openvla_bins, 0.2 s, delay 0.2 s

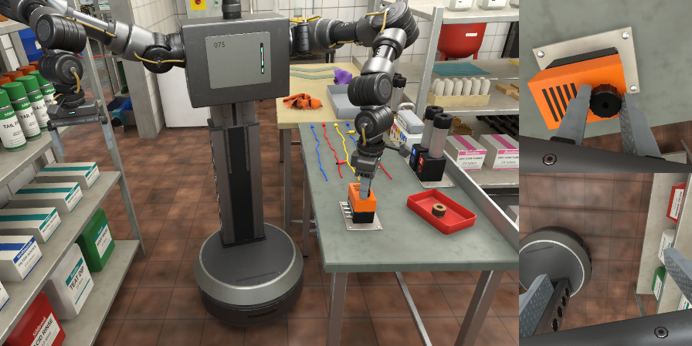R -465 -69 953, 4 86 50, -97 16 -20, 110. L 295 51 993, 4 87 50, -45 46 -77, 29. Base. Camera 660, -4 -86 -50

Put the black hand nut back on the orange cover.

128 128 128 128 128 128 255 128 128 128 127 110 118 101 128 128 128
